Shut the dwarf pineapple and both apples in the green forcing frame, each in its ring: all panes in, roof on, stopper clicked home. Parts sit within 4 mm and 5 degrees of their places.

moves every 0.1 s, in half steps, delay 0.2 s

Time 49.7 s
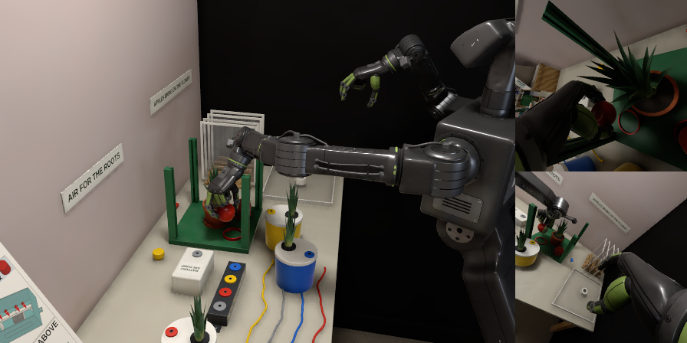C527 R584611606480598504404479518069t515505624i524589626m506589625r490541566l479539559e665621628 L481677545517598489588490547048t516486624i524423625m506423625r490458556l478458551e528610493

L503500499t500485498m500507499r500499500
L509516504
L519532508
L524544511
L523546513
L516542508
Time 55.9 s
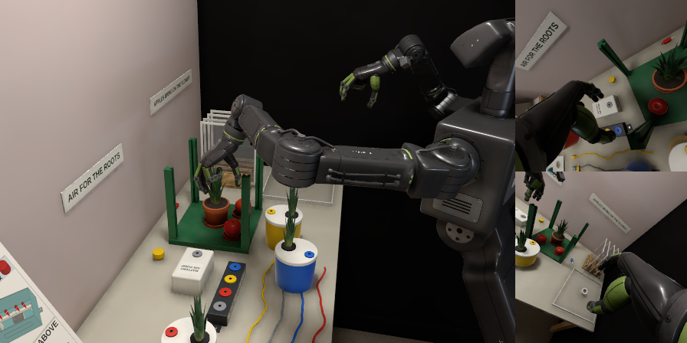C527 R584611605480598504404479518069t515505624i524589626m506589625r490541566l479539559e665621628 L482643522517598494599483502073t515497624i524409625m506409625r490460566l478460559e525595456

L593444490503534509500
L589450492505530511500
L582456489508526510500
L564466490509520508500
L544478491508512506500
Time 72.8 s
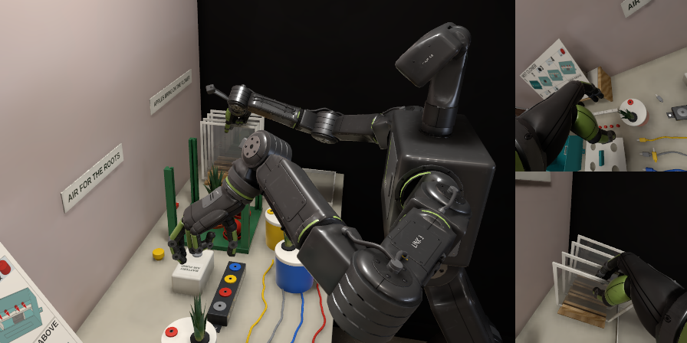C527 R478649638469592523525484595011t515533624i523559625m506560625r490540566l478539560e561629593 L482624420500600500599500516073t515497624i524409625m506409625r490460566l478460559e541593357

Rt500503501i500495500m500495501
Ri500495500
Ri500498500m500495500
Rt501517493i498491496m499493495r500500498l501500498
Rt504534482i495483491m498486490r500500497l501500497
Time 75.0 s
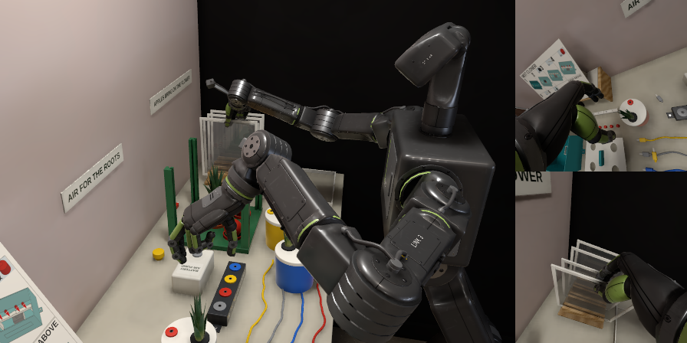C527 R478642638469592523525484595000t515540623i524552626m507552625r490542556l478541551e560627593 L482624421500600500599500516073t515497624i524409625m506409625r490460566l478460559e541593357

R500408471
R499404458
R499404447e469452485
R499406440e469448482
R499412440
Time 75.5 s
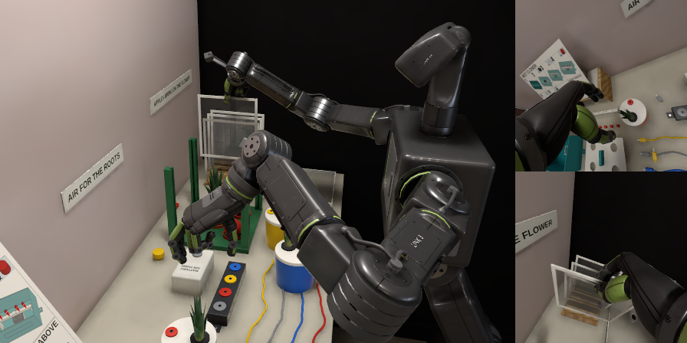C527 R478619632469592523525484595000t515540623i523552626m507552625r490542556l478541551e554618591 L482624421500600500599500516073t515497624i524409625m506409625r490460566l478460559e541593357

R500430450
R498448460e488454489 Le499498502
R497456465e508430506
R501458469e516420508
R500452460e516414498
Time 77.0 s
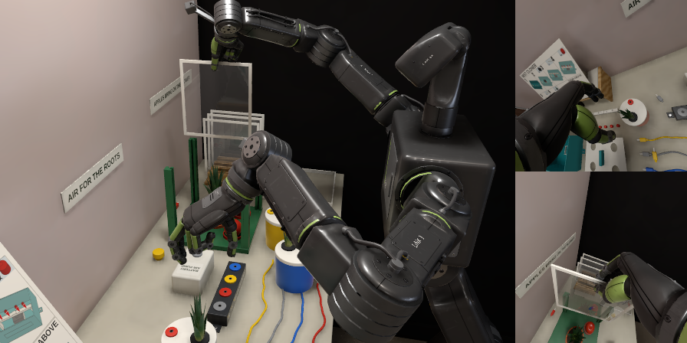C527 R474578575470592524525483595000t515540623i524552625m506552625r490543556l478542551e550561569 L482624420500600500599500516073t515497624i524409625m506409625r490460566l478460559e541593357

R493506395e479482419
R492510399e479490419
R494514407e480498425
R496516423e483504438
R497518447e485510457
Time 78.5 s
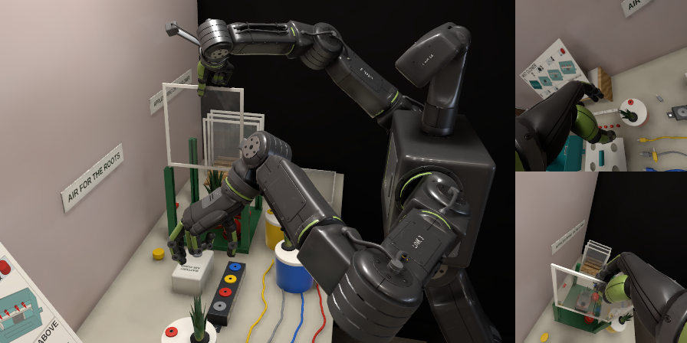C527 R470584535471592524524482596000t515540623i524551625m506552626r490543556l478542551e543555538 L482624420500600500599500516073t515497624i524409625m506409625r490460566l478460559e541593357

hold
hold
R507500507
R508504513500502500500
R509506516i492473484m499481487
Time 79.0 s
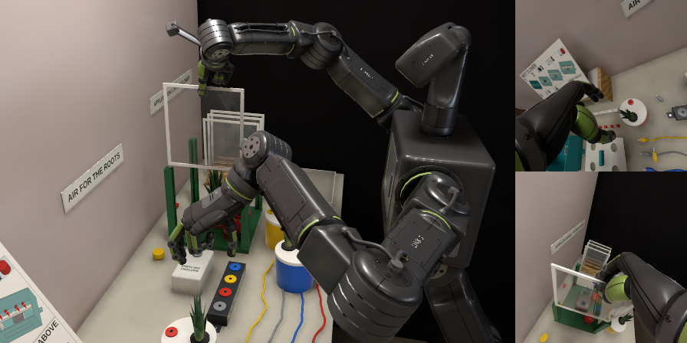C527 R470585536471592525523482596000t515540623i524551625m506552626r490543556l478542551e543555539 L482624420500600500599500516073t515497624i524409625m506409625r490460566l478460559e541593357

R509506516500502500500
hold
hold
hold
hold
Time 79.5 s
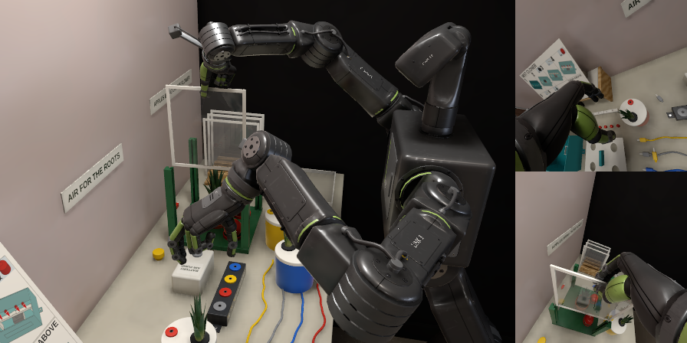C527 R471586539471592525525482595000t515539624i524551625m506552625r490543556l478542551e544555542 L482624420500600500599500516073t515497624i524409625m506409625r490460566l478460559e541593357

hold
hold
R502498501
R500498500499502502500
R499498497
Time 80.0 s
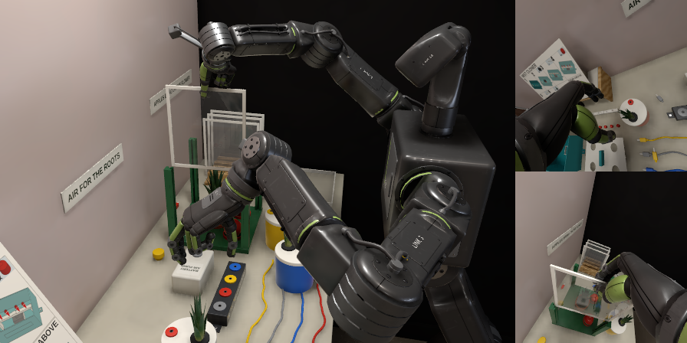C527 R471586539471592525525482595000t515539624i524551625m506552625r490543556l478542551e543555542 L482624420500600500599500516073t515497624i524409625m506409625r490460566l478460559e541593357

R499498497500502500500
R501498498
hold
hold
hold
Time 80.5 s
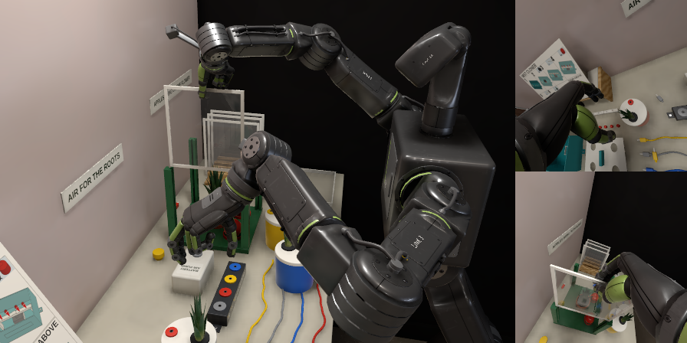C527 R470586538471592525526482595000t515539624i524551625m506552625r490543556l478542551e542556540 L482624420500600500599500516073t515497624i524409625m506409625r490460566l478460559e541593357

hold
hold
R503502502
R503506502
R505508503
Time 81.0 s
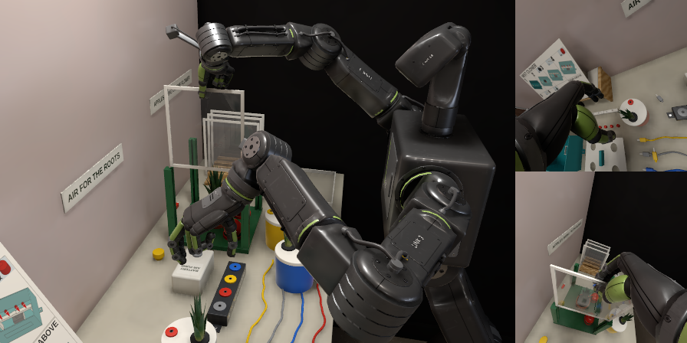C527 R470587538471592525526482595000t515539624i524551625m506552625r490543556l478542551e542556540 L482624420500600500599500516073t515497624i524409625m506409625r490460566l478460559e541593357

R505508503
R503508502
R503506502
hold
R504498501
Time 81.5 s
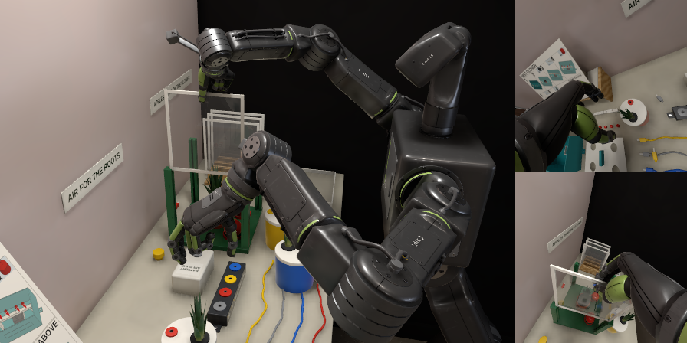C527 R470590538471592525526482595000t515539624i524551625m506552625r490543556l478542551e542557541 L482624420500600500599500516073t515497624i524409625m506409625r490460566l478460559e541593357

hold
hold
Rt509544471i492472483m499481488
hold
hold
R505518503
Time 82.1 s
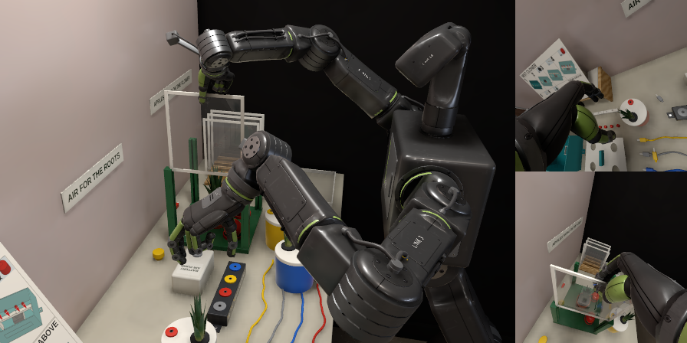C527 R470590538471592525526482595000t515539624i524551625m506552625r490543556l478542551e542557541 L482624420500600500599500516073t515497624i524409625m506409625r490460566l478460559e541593357

R506542506e495510511
R506558506497502501500e493514514
R504566505
R505580503
R503592502
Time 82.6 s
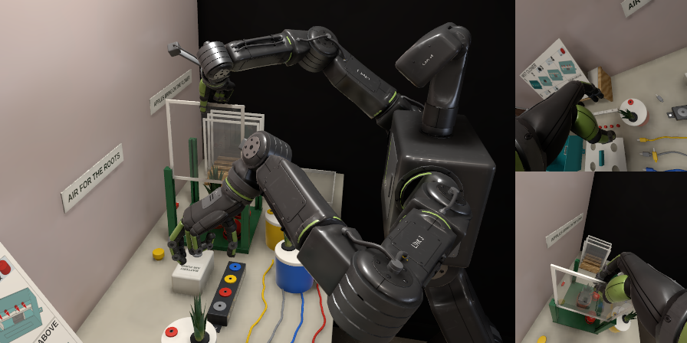C527 R470598538471592525527483595000t515539624i523551625m505552625r490543556l478542551e541559544 L482624420500600500599500516073t515497624i524409625m506409625r490460566l478460559e541593357

R503600502e477540509
R504604501e478542505
R504602501e476548503
R503596502e477548502
R503576502
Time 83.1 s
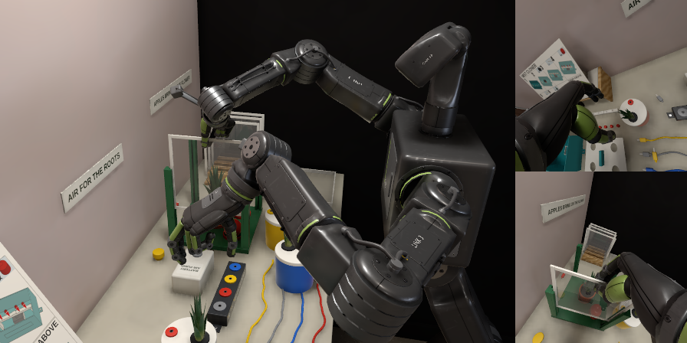C527 R470624539471592525527483595000t515539624i523551625m505552625r490543556l478542551e536568548 L482624420500600500599500516073t515497624i524409625m506409625r490460566l478460559e541593357

R504558501
R504538501
R504524501
R503516502
R503514502
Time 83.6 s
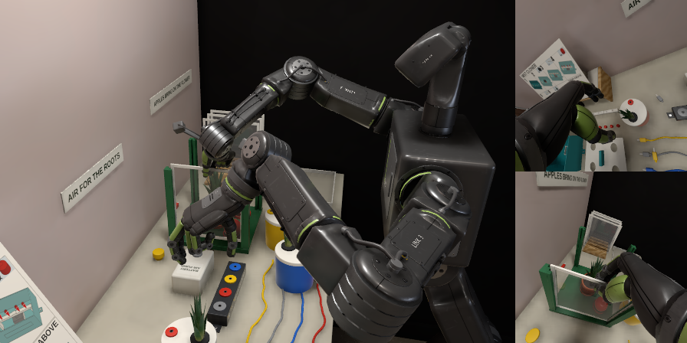C527 R470644539471592525527483595000t515539624i523551625m505552625r490543556l478542551e532578549 L482624420500600500599500516073t515497624i524409625m506409625r490460566l478460559e541593357

R503508502
hold
Rm499482489
hold
Rt507535481i494478488m499486492
Rt502513496i498492497m499495498
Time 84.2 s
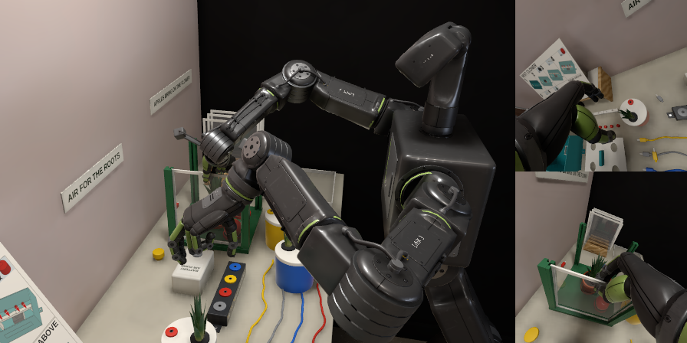C527 R470647539471592525527483595000t515539623i523551625m506552625r490543556l478542551e531581549 L482624420500600500599500516073t515497624i524409625m506409625r490460566l478460559e541593357

R502498501t500499500i500501500m499501500
Rt499497500i500503500m498503500
Rt500496500i500505500m500505500
Rt500488499i500515499m499514499r500498504l501498502
Rt500488500m500512500r500499503l500499503
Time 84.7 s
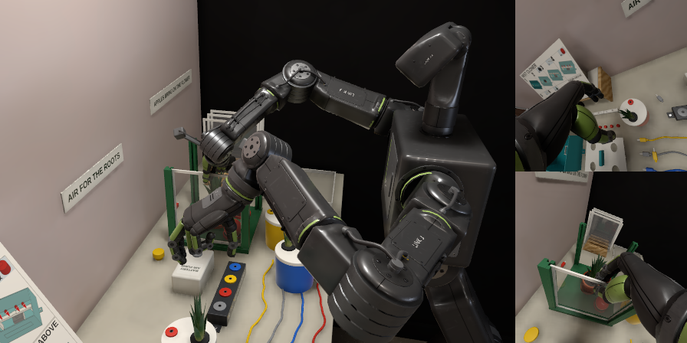C527 R470647539471593525527483595002t515537624i524553626m506554626r490543556l478542551e531581549 L482624420500600500599500516073t515497624i524409625m506409625r490460566l478460559e541593357

R503496502t500493500i500509500m500508500r500498507l501498506
Rt500499500r500499504
Rt500502500l500499502
Rr500500502l500500502
Rr500500502
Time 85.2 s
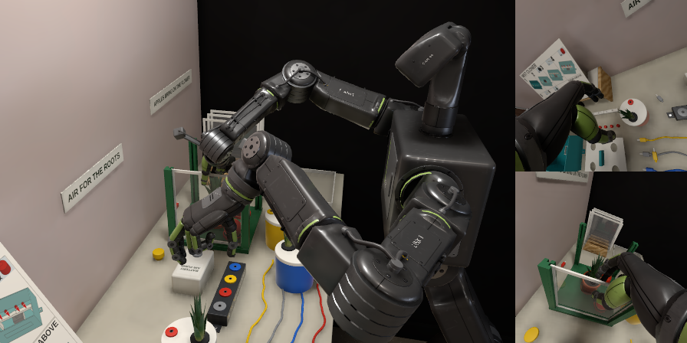C527 R470647539471593525527483595026t515526624i524567625m506567625r490540562l479539556e531580549 L482624420500600500599500516073t515497624i524409625m506409625r490460566l478460559e541593357

hold
Rr500500502l500500502
Rr500500502
R503494502
R503478502l501500500
R502458504
R503442517e514468507
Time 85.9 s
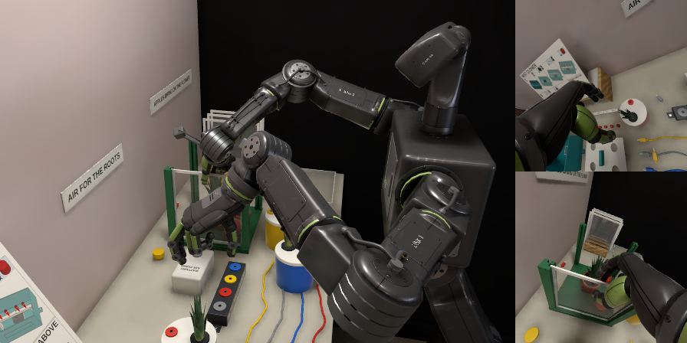C527 R470647539471593525527483595024t515528624i524567625m506567625r490540566l478539560e531580549 L482624420500600500599500516073t515497624i524409625m506409625r490460566l478460559e541593357

R507434536e523460520
R512442565e528464540
R512456590502500501500
R511472603
R511484606
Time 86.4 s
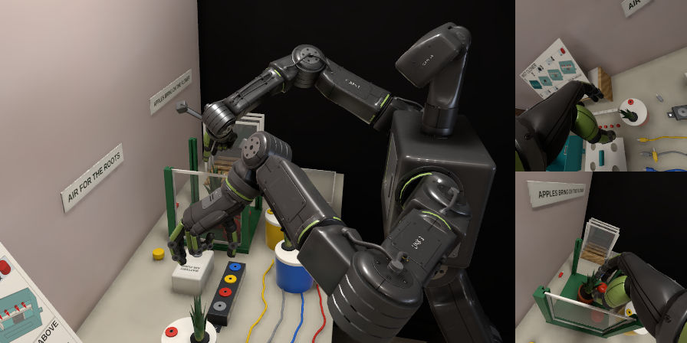C527 R472632549471592525527483595024t515528624i524567625m506567625r490540566l479539559e536572554 L482624420500600500599500516073t515497624i524409625m506409625r490460566l478460559e541593357

R511494606501500498500e532498557
R511500606503500499500e532500553
R513502607
R516504606e534524561
R516504606e534532561
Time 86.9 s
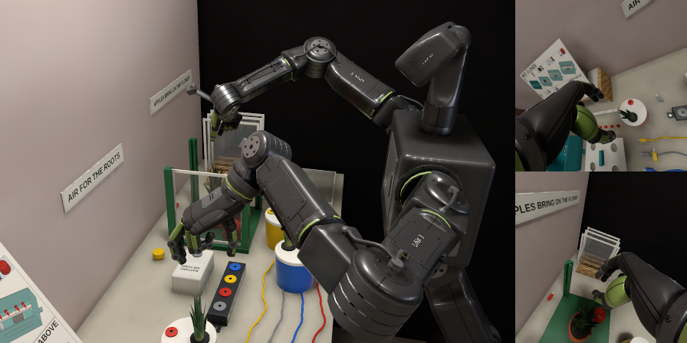C527 R474630577471592526527482595024t515528624i524567625m506567625r490540566l479539559e546570571 L482624420500600500599500516073t515497624i524409625m506409625r490460566l478460559e541593357

R518506608e535538559
R518504608e537536553
R519502606e537538549
R517500605502498501500
R517502605
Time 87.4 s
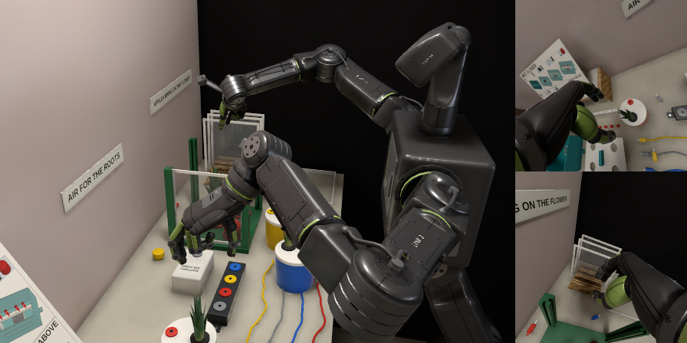C527 R478632606472592525527482595024t515528624i524567625m506567625r490540566l479539559e557577588 L482624420500600500599500516073t515497624i524409625m506409625r490460566l478460559e541593357

R517502605503498499500e524532528
R514502603
R511504596503500499500
R505506583504500501500
R504510560
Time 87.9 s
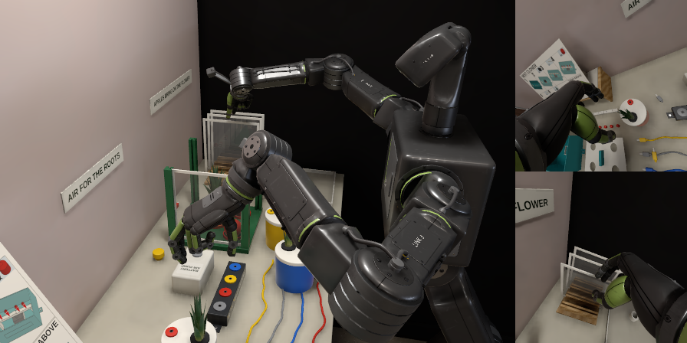C527 R481633635472592526525481595024t515528624i524567625m506567625r490540566l479539559e565586597 L482624421500600500599500516073t515497624i524409625m506409625r490460566l478460559e541593357

R502512537
R501506517
R501500503502500501500
hold
hold
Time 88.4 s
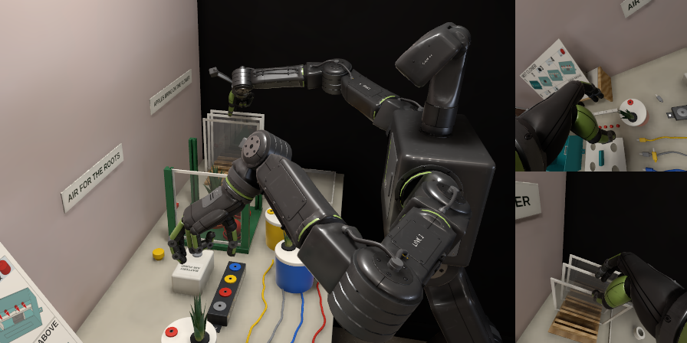C527 R481636647472592527525480595024t515528624i524567625m506567625r490540566l479539559e565590598 L482624421500600500599500516073t515497624i524409625m506409625r490460566l478460559e541593357

hold
hold
hold
R502496494
hold
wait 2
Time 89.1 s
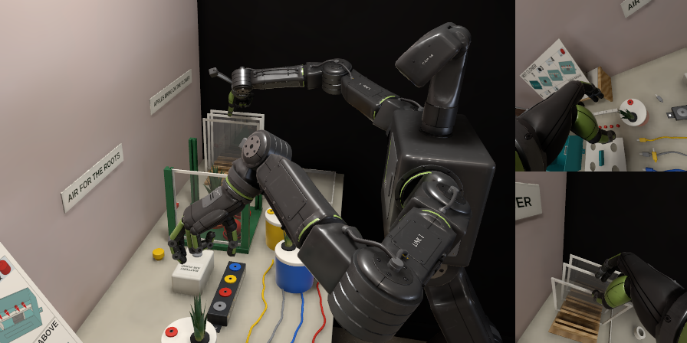C527 R481635647471592527525480595024t515528624i524567625m506567625r490540566l479539559e565590598 L482624421500600500599500516073t515497624i524409625m506409625r490460566l478460559e541593357

R499516497t501501500i500498500m500499500
R498534496t501509498i499495498m500495498r500500498l500500499e491512496
R499544494499500502500t501505499i500497499m500497499r499500500l500499500e491510496
R499544494t501514496i499493498m500493497r500500498l500500498
R501540496t500500501i500501500m500500501r500500501l500500501
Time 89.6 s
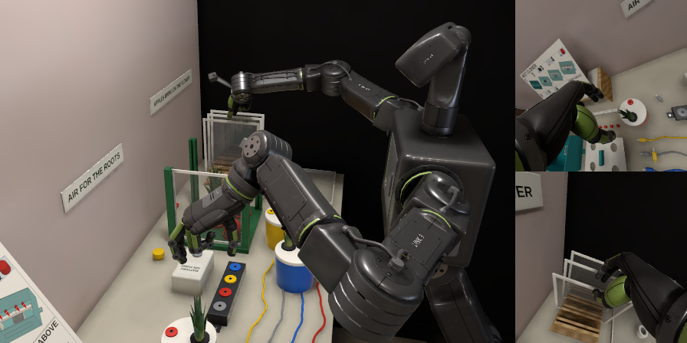C527 R480640646471592527525480595017t515532623i523563624m506564624r490540565l479539559e564591598 L482624420500600500599500516073t515497624i524409625m506409625r490460566l478460559e541593357

R501530498t501510497i499495499m500495498r500500499l500501499
R504516498t502517493i499491497m500491496r500500497l500500497
Rt499492502i501502501m500502501r500500501l500500501
R502500497i501505502m500505503
Rt499494503i500502501m500502501
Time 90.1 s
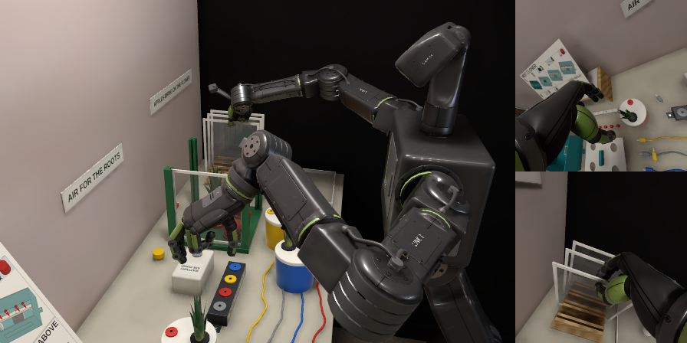C527 R480649646471592527525480595000t517545620i523559623m506559623r490540563l479539557e563594598 L482624421500600500599500516073t515497624i524409625m506409625r490460566l478460559e541593357

Rt502521492i498490497m499489496r500501499l500500499
R501496498t506540479i497480492m499480490r500500497l501500497
Rt506538476i497479491m499479489
Rt505531480i498480491m499480489r500500497l501501497
Rt505529481r500500497
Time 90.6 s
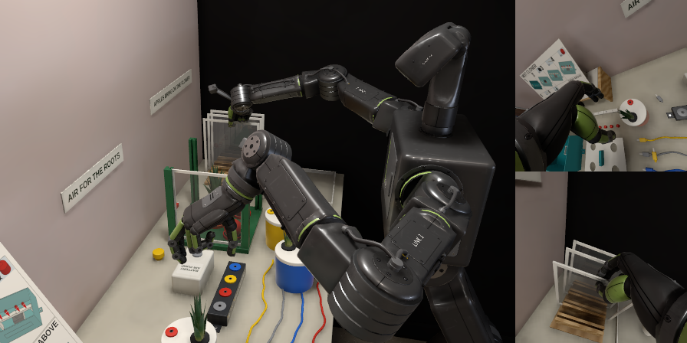C527 R480649646471592527525480595000t516547620i522559624m506559624r490540564l479539558e563594598 L482624421500600500599500516073t515497624i524409625m506409625r490460566l478460559e541593357

Ri497480491l500500498
Rt504530480r500500497l500500498
Rl500500498
hold
Rr500501498l500501498
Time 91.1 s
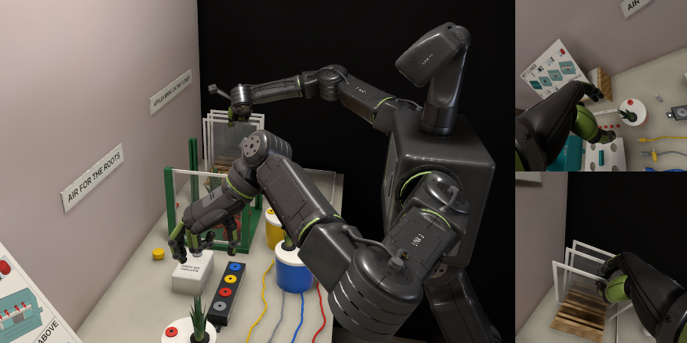C527 R480649646471592527525480595000t517547620i523559624m507559624r490540560l479540554e563594598 L482624421500600500599500516073t515497624i524409625m506409625r490460566l478460559e541593357

Rt503523486i498484493m498485492
Rt501508496i500495498m499495498r499500500l501500500
Rt500499500i500501500m500501500r500499501l500499501
Rt500497500i500503500m501503500
Rt500497500i500503500
hold
R503496499
R503496502
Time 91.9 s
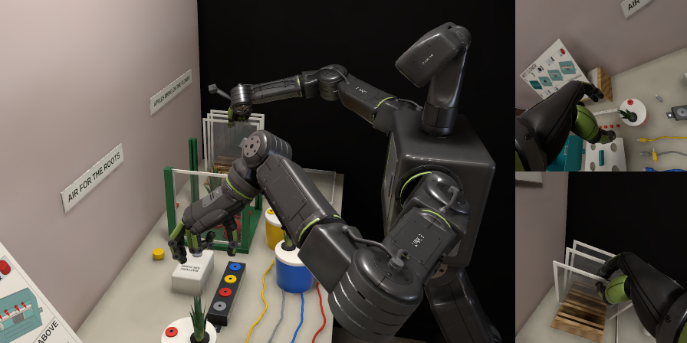C527 R480649646471592527525480595003t516544620i523563624m507563624r490540559l478540553e563594598 L482624421500600500599500516073t515497624i524409625m506409625r490460566l478460559e541593357

R504494505i500499500m500500499
R506494506t500495501i500497500m500499500r500500501l500500501
R506496506t500492503i500498501m500500501r500500503l500500503
R504496505t499491503i500500501m500501501r500500504
Rt499492503i501502501r500499503l500500503
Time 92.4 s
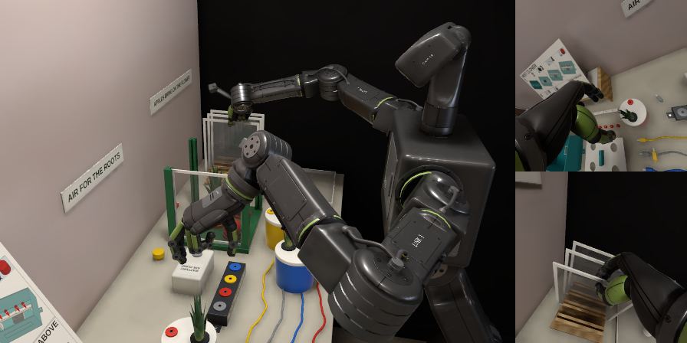C527 R480649647471592527525480595005t516542620i523562624m507563624r491540559l478540553e563594598 L482624420500600500599500516073t515497624i524409625m506409625r490460566l478460559e541593357

Rt499494502r500500502l500500503
Rt500501502i501495500m499496501r500501504l501499503
hold
Rt500504500i500494499m499496500
Rt500506500i500494500m500494500l500500501
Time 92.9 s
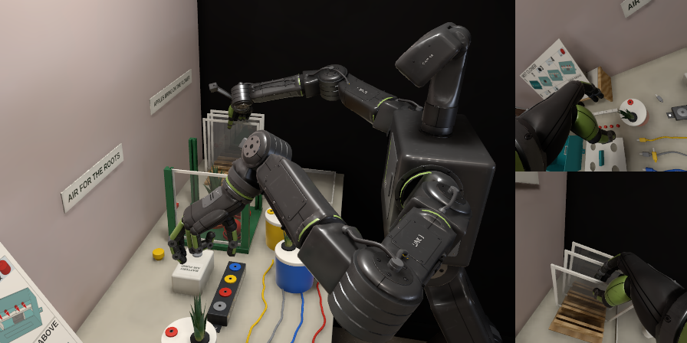C527 R480648648471592527525480595016t515532624i524562626m507563625r491540564l478539558e563594598 L482624421500600500599500516073t515497624i524409625m506409625r490460566l478460559e541593357

Rt500505500i500495500
Rt500505500i500495500m500495500
Rt500500499i499499500m500494500
Rt502518492i497491496m499492495r499500498l500500499
Rt504535481i495482491m499485490r499500497l501500497
